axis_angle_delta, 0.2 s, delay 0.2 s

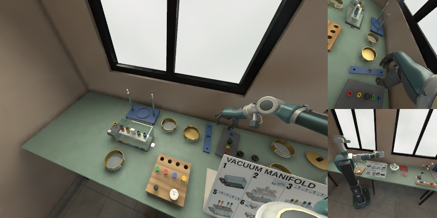R 440 -408 181, 0 1 -100, 81 59 1, 38, tips 15 20 124, 24 74 125, 6 73 126, -10 40 66, -22 39 59. Base. Head -12 46. Camera 130 -23 702, 68 -14 -72, -21 -98 0

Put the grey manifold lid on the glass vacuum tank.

position: -3.0 -7.5 -5.0; rotation: -0.05 -0.05 1.00 8.6; gripper: 3.9; thumb: 0.0 0.0 0.0; index: 0.0 0.0 0.0; middle: 0.0 0.0 0.0; ring: 0.0 0.0 -0.1; little: 0.0 0.0 0.0
base: 0.0 0.0 0.0
